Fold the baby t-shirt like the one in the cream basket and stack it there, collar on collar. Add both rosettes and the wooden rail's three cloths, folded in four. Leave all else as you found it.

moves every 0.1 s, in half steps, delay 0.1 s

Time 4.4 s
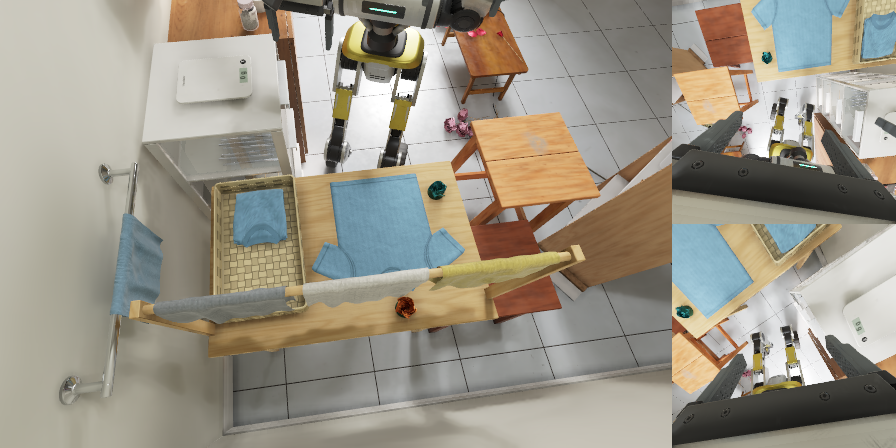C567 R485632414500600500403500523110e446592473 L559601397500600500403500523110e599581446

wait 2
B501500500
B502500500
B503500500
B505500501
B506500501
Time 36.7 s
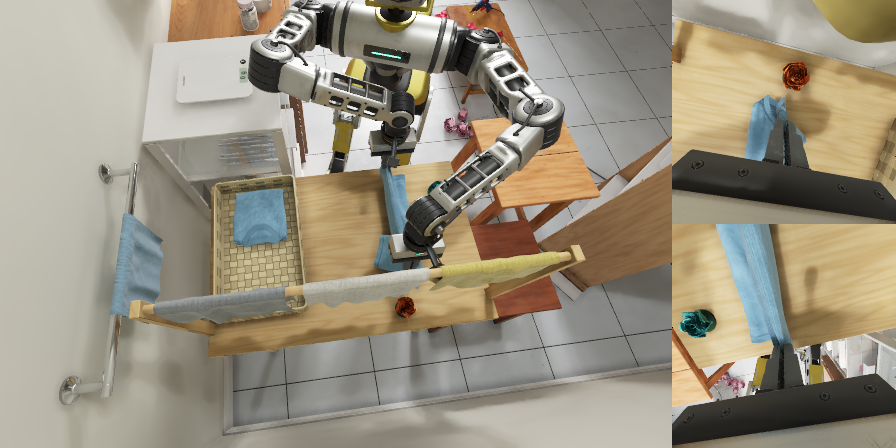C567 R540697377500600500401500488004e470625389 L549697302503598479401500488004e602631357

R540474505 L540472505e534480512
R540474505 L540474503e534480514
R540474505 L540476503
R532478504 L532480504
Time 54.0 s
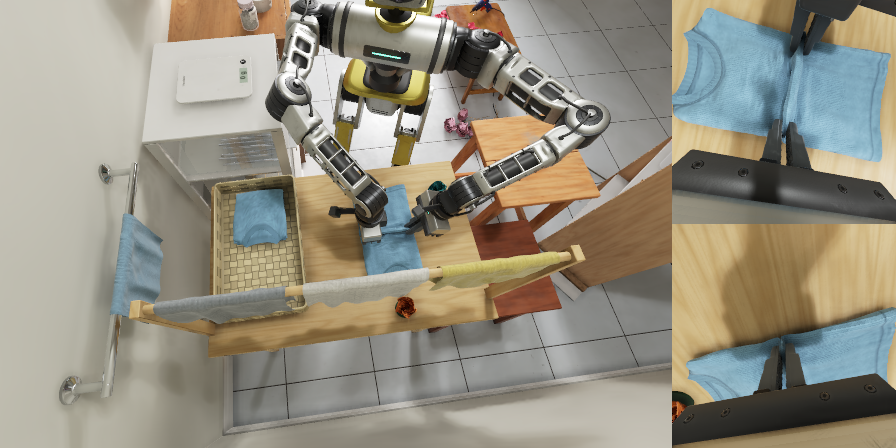C567 R526718332505600500488501599007e477642383 L555717336458591494487501599008e639648370

R500456486492500499500e499468506 L502454486494498501500e508478503
R501456480492500499500 L503456482494496501500
R504458476492500499500 L504458476494496501500
R503460474492502499500 L503460472492496499500
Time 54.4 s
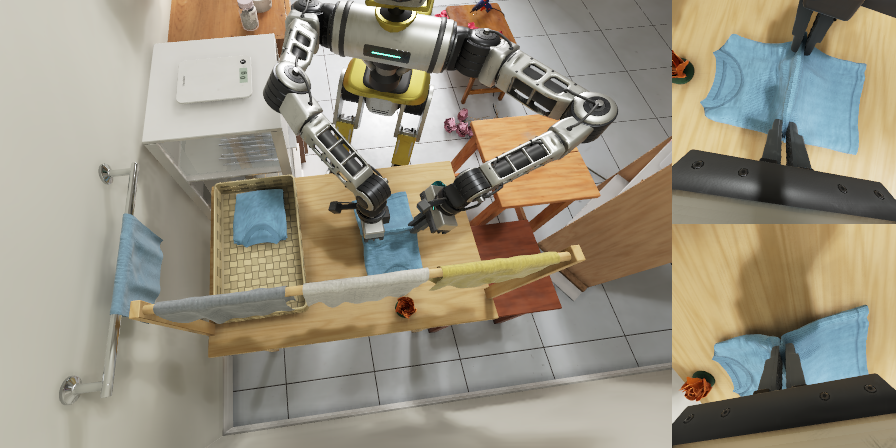C567 R526709328506600494488506599007e477636384 L555708332458590489485506599008e641644372

R503460472492502499500 L503460472492496499500
R503460470492500499500 L503458472492496501500
R503460472492500501500 L505460472492496501500
R502458476490500500500 L503458474492498501500
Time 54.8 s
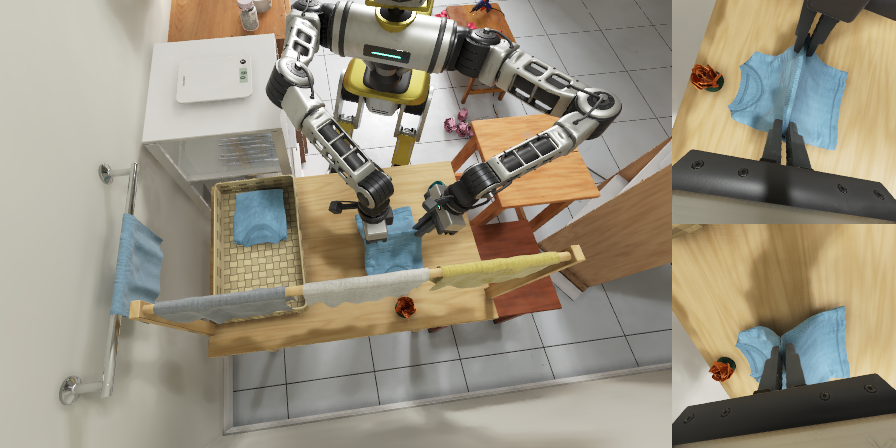C567 R527700322507599489488512599007e479633385 L556699326459589482482511598008e641641372

R500456476490500498500 L500456476494498501500
R499454473492500499500 L500456476494496501500
R498454475492500501500 L498454475491496503500e496480501
R498454477492500501500 L498454475491496503500
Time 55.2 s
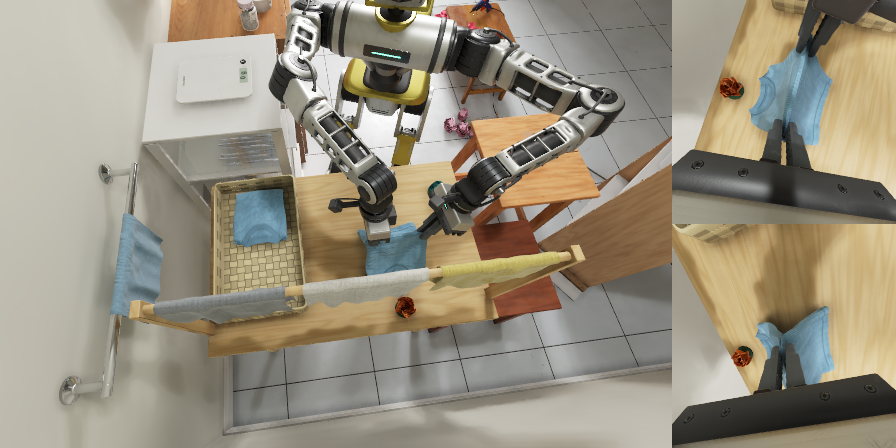C567 R527691317507598483489518598007e481630385 L556689321459588477480516597008e640639372

R496456479492500501500 L496456479494496501500
R493458481492502501500 L493456483494496501500
R492458486492502501500 L492458486494496501500
R489458492492500501500 L489458492494498501500
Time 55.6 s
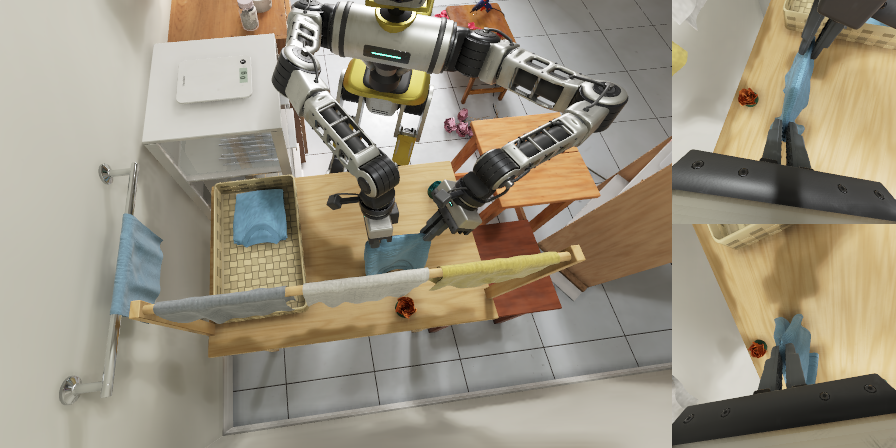C567 R526681313506597477489524596007e483627386 L555680317458586471477521595008e639635372

R482460497 L482460499494498501500
R475462502496500501500 L475462502496498501500
R471464505496500501500 L469464505496498501500
R466464506496500501500 L466464506e479476492
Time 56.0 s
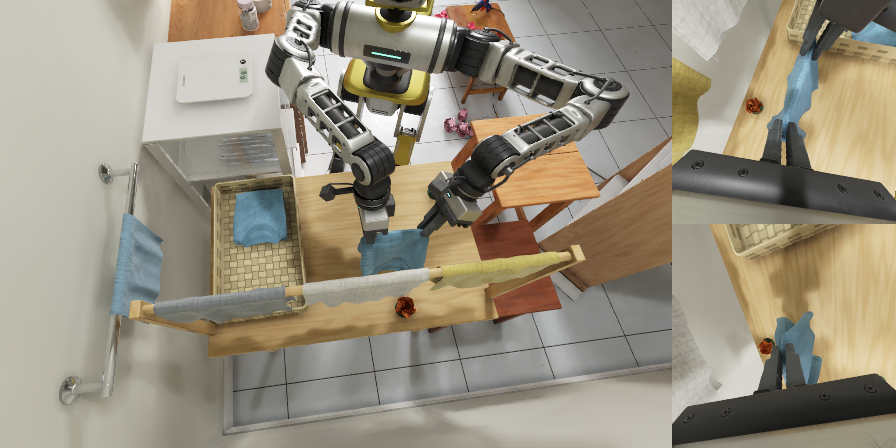C567 R522672312506596473489528595007e480623388 L551671316458585467475524594008e636632371

R473472505 L473472505498500502500e483478495
R481480505 L481480503
R491490503 L491490503
hold
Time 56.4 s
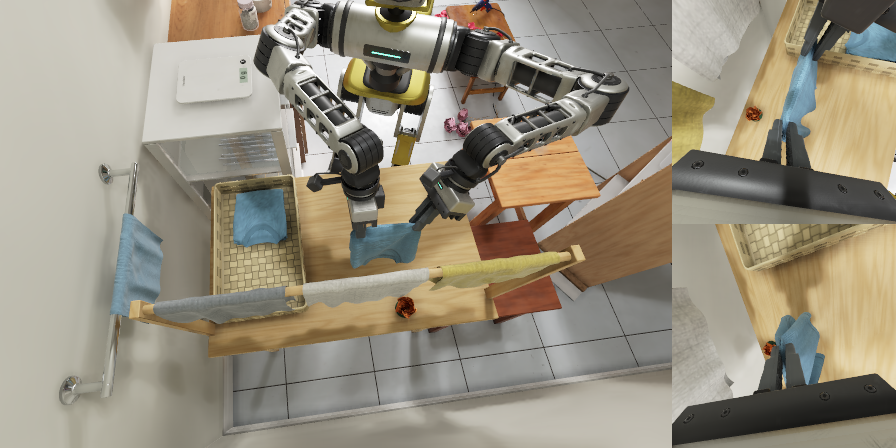C567 R516667314505596472489529595007e475619390 L546666317458584466475525593008e633628370

L500500500
hold
hold
hold
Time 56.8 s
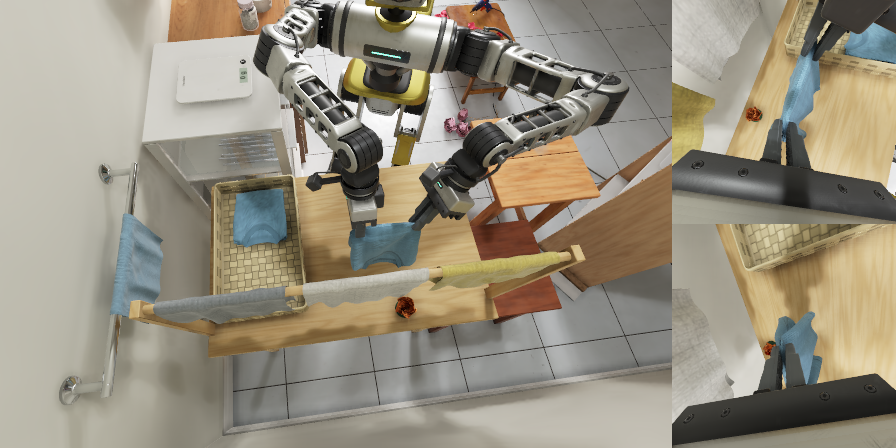C567 R516667314505596472489529595007e475619390 L546666317458584466475525593008e632628370

hold
hold
hold
hold
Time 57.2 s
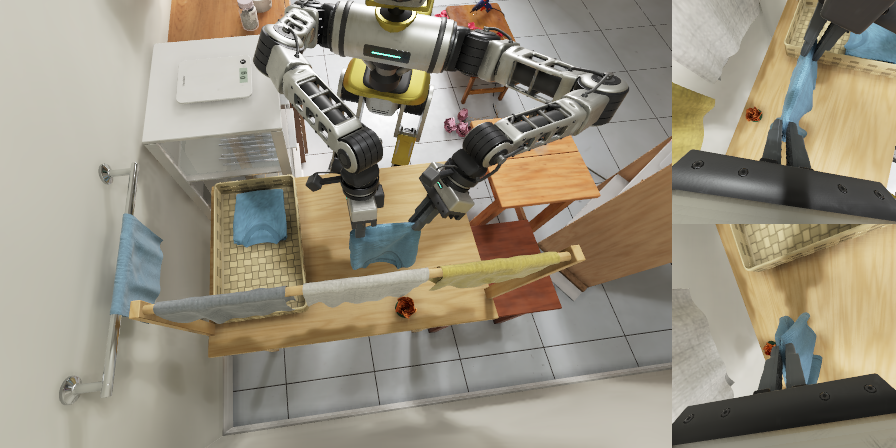C567 R516667314505596472489529595007e475619390 L546666317458584466475525593008e632628370

hold
hold
hold
hold
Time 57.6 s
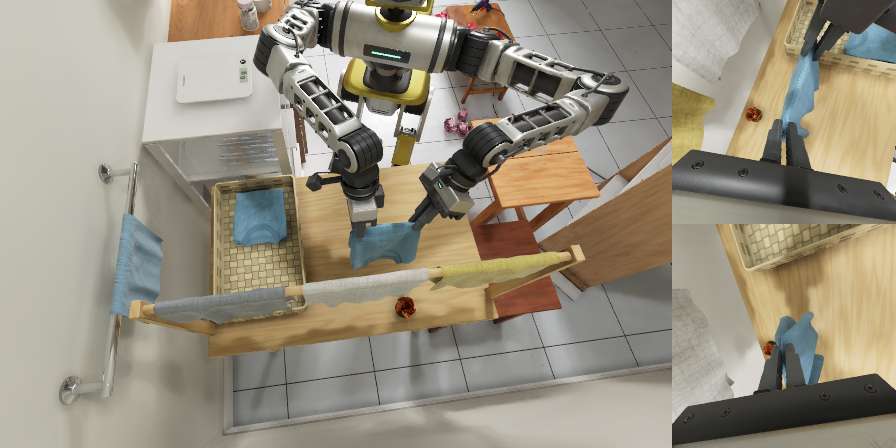C567 R516667314505596472489529595007e475619390 L546666317458584466475525593008e632628370

hold
hold
hold
hold
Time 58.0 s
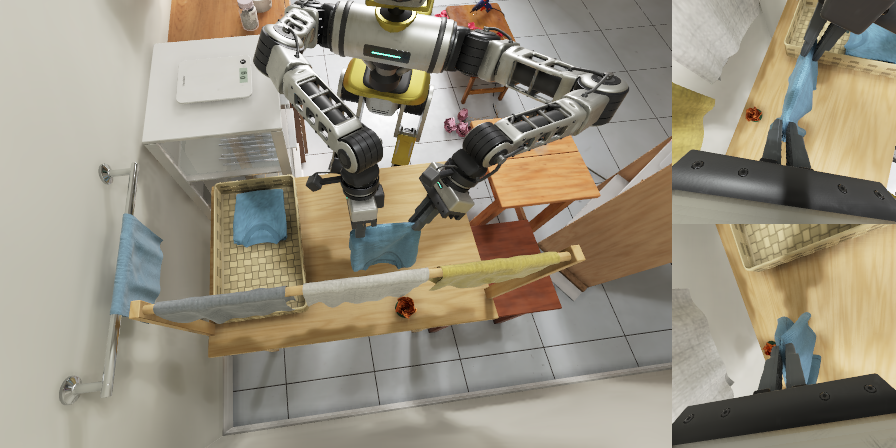C567 R516667314505596472489529595007e475619390 L546666317458584466475525593008e632628370

hold
hold
hold
hold
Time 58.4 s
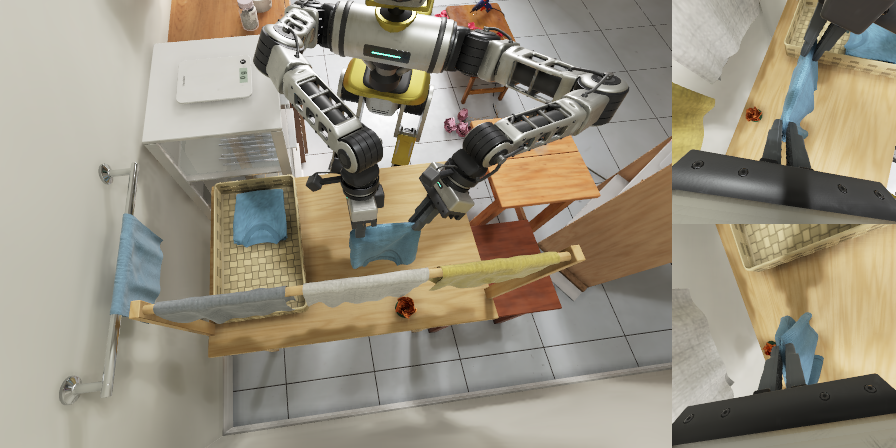C567 R516667314505596472489529595007e475619390 L546666317458584466475525593008e632628370

hold
hold
hold
hold
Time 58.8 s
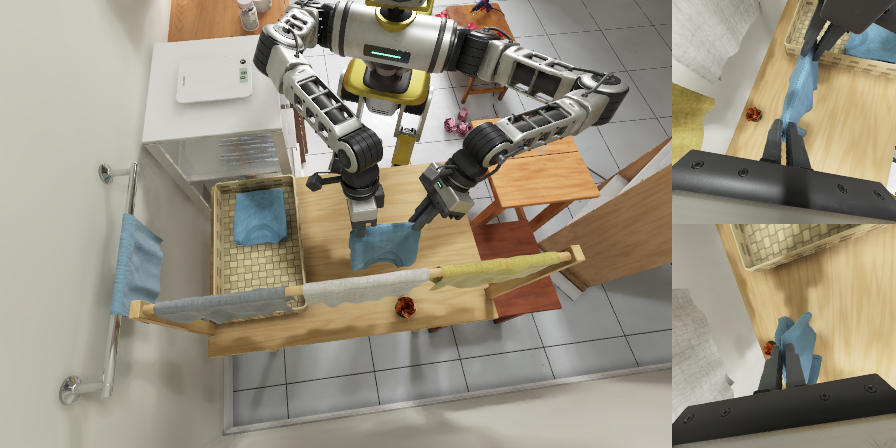C567 R516667314505596472489529595007e475619390 L546666317458584466475525593008e632628370

hold
hold
hold
hold
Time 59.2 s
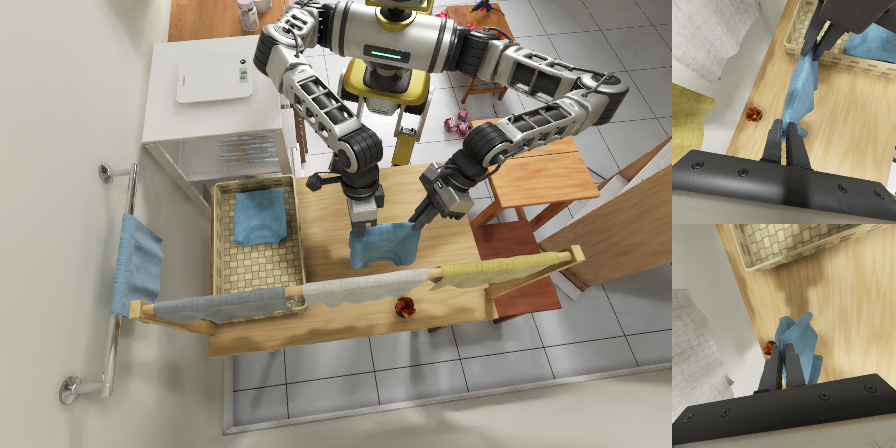C567 R516667314505596472489529595007e475619390 L546666317458584466475525593008e632628370

hold
hold
hold
hold
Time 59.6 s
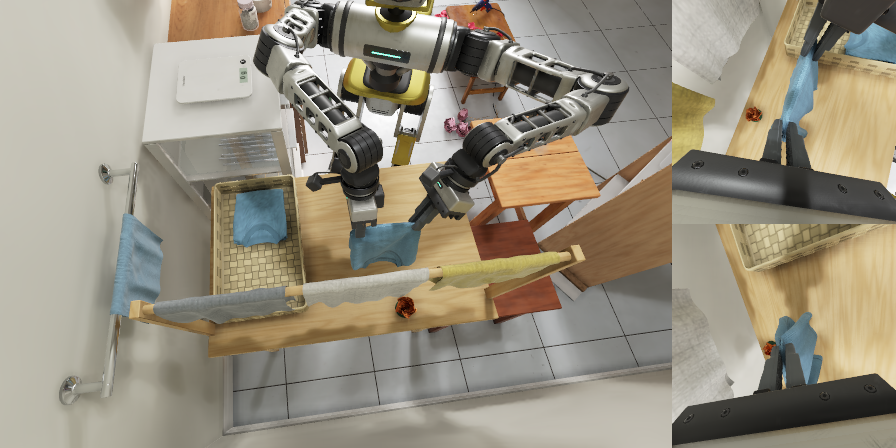C567 R516667314505596472489529595007e475619390 L546666317458584466475525593008e632628370

hold
hold
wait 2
R488496500498500500500 L488496500498498502500
R474492499496500501500 L473492501
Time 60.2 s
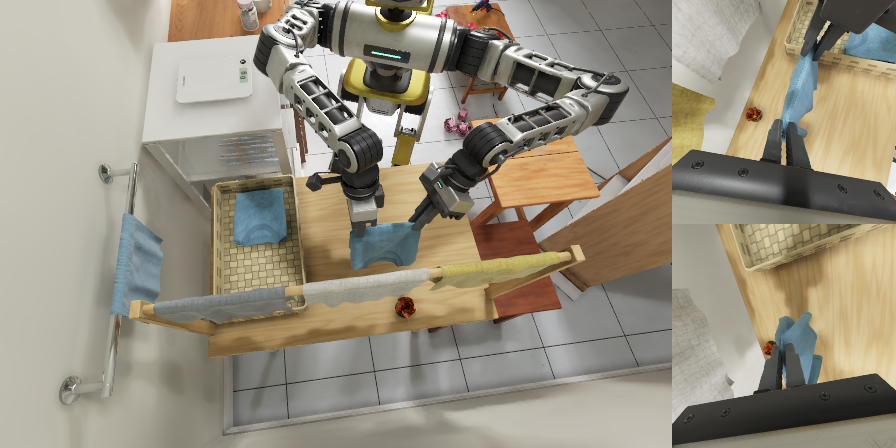C567 R516667314505596472489529595007e475619390 L546666317458584466475525593008e632628370

R457486501 L457486503498498502500
R447484503498500502500 L449482501497498504500
R441480502496500499500 L443480502495498503500
R441482502496500499500e462486520 L441482502495498503500
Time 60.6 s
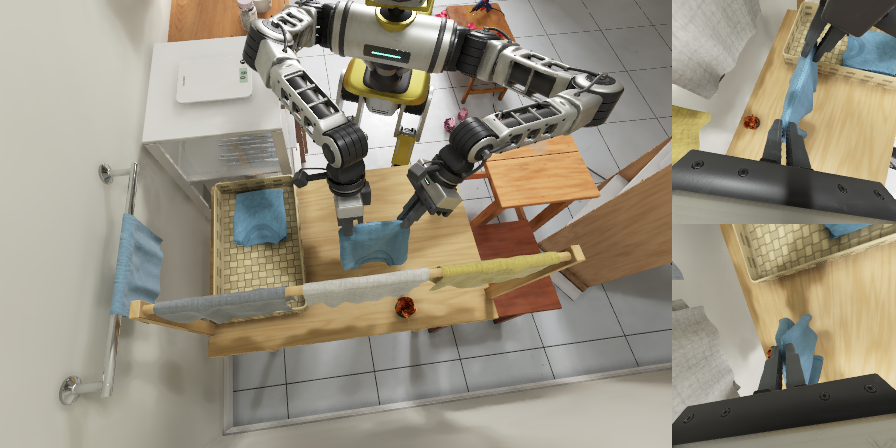C567 R508664314505595470488531594007e469617393 L538663318457582464473527592008e627626367

R443484502496500501500 L441484502495498503500e455480488
R443488502 L443488502497498504500e455480490
R441492502496500501500 L443492502497500504500
R439498501 L441498502497500504500
